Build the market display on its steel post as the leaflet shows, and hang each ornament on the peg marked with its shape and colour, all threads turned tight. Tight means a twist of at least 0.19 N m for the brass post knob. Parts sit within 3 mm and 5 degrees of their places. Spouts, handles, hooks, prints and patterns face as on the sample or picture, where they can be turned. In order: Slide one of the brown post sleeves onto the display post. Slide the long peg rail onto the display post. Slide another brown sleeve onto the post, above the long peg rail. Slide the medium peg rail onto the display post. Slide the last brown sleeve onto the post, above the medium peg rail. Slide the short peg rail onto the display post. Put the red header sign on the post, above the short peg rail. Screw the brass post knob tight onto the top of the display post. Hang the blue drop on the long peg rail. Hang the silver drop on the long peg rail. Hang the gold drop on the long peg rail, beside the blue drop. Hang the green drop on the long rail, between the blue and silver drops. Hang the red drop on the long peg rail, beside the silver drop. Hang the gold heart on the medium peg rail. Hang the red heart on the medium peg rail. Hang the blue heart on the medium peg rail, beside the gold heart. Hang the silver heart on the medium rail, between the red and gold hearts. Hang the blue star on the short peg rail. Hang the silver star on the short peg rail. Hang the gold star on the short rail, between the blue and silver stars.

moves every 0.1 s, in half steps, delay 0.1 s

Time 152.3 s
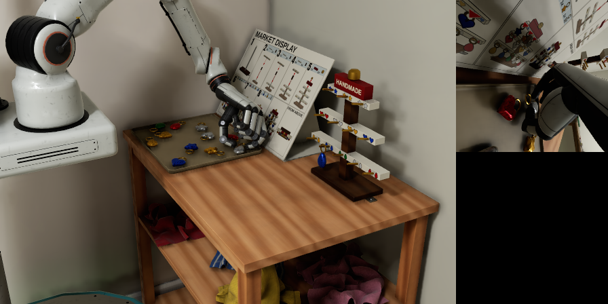C525 R505684645485585449595498469008t524545654i525589657m509562605r486557594l470556584e442545635

Rt500503500i500495500
Ri500495500
Rt500502500i500495500
Rt500502500i500495500
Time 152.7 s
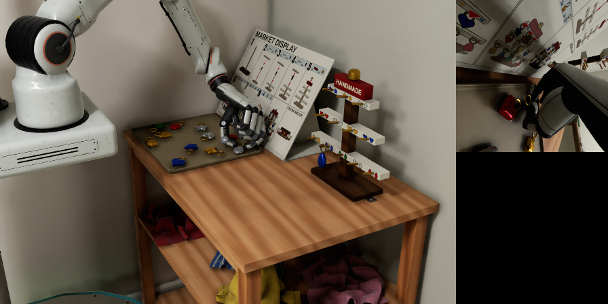C525 R505684645485585449595498469003t524548654i525584657m509562605r486557594l470556584e442545635

Rt500499500i500498500
Rt501501499i501498498m500500499r500500499
Rt501503498i501497497m500500496r500500496l500500496
Rt501502499m500500495l501501496
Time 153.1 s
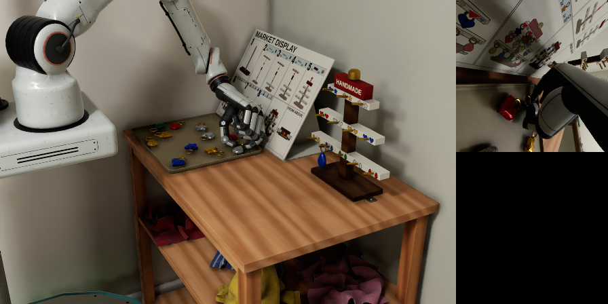C525 R505684645485585449595498469002t525548654i526582656m509562604r486557592l470556583e442545635

Rt500503499i500497499m500500495r500500496
Rm500500495r500500496l501501497
Rm500500496r500500496l500501497
Rt500504499m500500496r500501496l500501497
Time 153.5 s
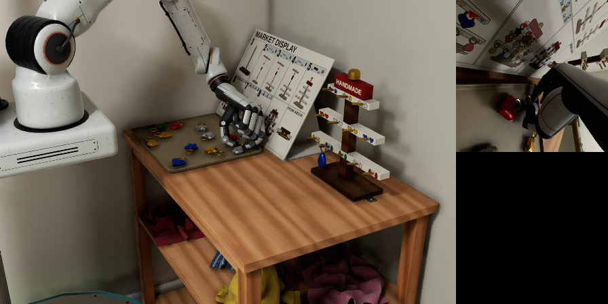C525 R505684645485585449595498469002t524548654i526582656m509562597r486557587l470557578e442545635

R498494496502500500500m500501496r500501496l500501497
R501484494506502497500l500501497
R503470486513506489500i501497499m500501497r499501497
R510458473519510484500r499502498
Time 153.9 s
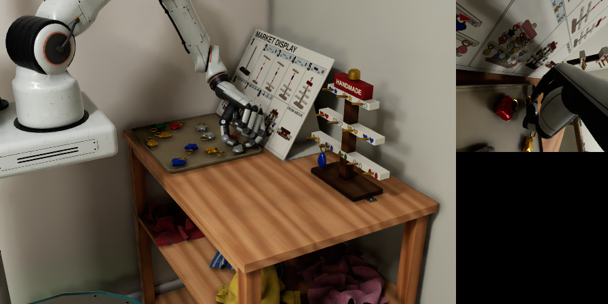C525 R505681644488588454594496467002t524549655i526582656m509563593r486558583l469559575e441540632

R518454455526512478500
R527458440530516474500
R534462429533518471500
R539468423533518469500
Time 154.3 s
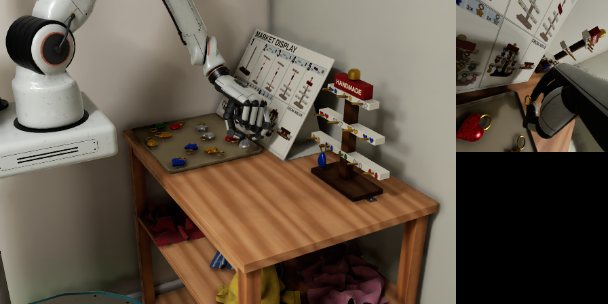C525 R512672633502597475588487454000t524551654i526580656m509563592r486560582l469559574e440526620

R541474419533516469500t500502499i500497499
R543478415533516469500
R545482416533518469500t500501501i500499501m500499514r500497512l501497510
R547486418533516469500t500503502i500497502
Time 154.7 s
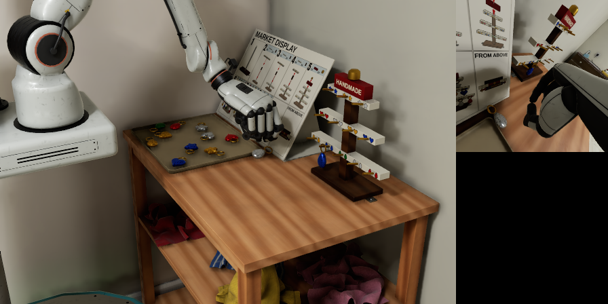C525 R521668619519598496579482442000t524553653i526577655m509563592r486560582l469559575e441520610

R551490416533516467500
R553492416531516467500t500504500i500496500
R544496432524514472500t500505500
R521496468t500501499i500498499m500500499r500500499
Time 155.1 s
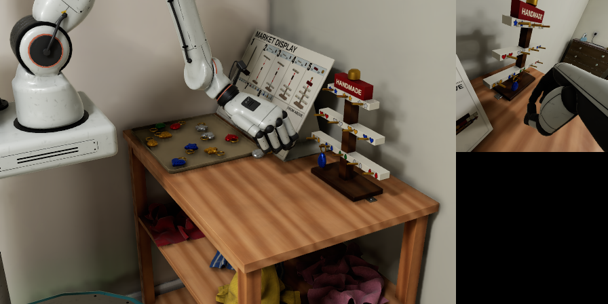C525 R534666602543588518567482428000t525557655i526575657m509562605r486557594l470556584e449520597

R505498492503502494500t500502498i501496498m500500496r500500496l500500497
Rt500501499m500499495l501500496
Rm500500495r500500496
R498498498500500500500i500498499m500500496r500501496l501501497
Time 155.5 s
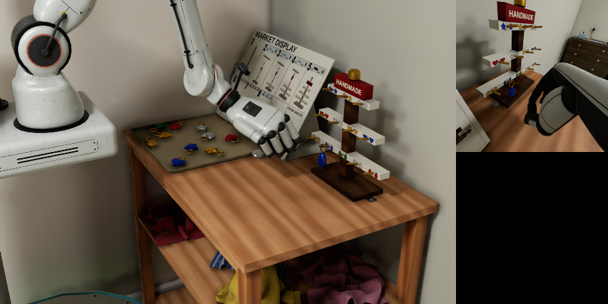C525 R535666601545587519566482427000t524556654i527574656m509561601r486557590l470556581e449521596

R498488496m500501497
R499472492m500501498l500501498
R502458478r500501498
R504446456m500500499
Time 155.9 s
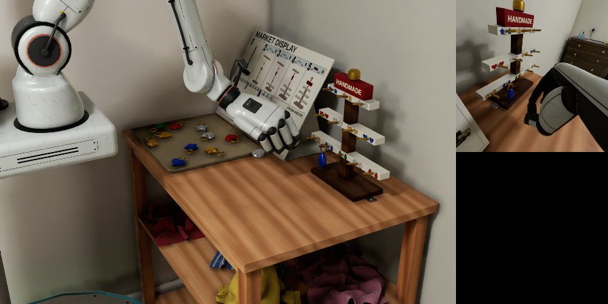C525 R535660599545587519566482427000t524556655i527574657m509563598r486558587l470557578e446517594

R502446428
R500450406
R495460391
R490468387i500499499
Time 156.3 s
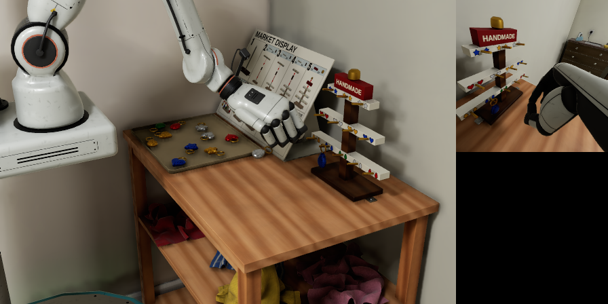C525 R535650580545587519566482427000t524556655i527574657m510562597r486558586l470557578e438509581

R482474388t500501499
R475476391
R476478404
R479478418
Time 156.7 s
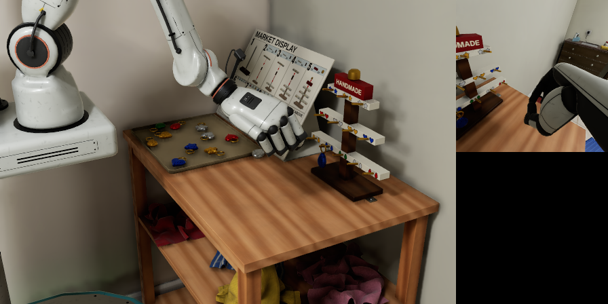C525 R531645559545587519566482427000t524556654i527574656m510562597r486558586l470557578e433505571

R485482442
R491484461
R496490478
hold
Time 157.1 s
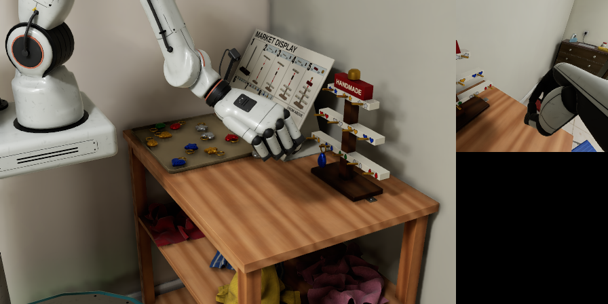C525 R529642547545587519566482427000t524556654i527574656m510562597r486558586l470557578e428503565

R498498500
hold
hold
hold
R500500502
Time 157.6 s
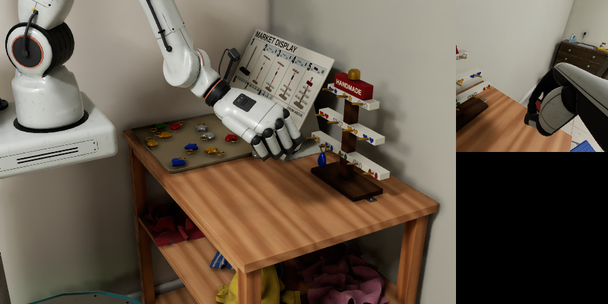C525 R528642547545587519566482427000t524556654i527574656m510562597r486558586l470557578e427503565

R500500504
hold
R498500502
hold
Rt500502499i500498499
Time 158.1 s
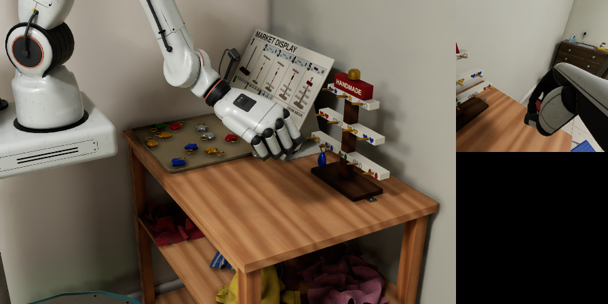C525 R528642547545587519566482427000t524556654i527574656m510562597r486558586l470557578e427503565

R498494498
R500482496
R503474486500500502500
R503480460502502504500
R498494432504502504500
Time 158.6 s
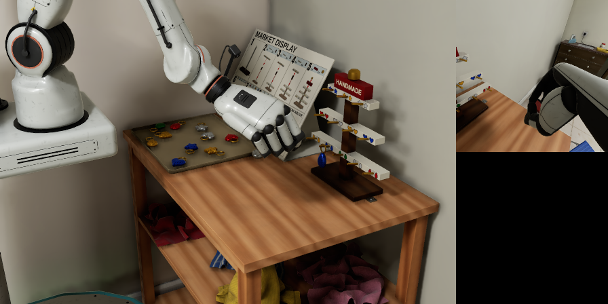C525 R529638545544588519566483427000t524556654i527574656m510562597r486558586l470557578e424502565

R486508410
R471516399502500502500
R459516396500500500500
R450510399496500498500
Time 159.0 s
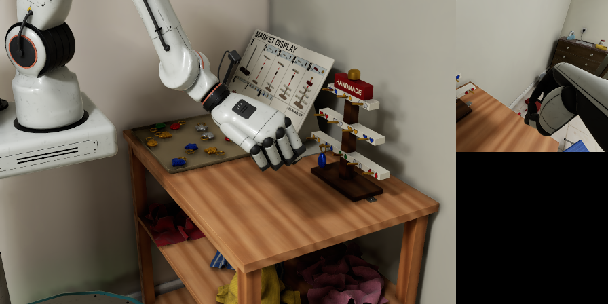C525 R525641525542588521566486426000t524556654i527574656m510562597r486558586l470557578e424503555

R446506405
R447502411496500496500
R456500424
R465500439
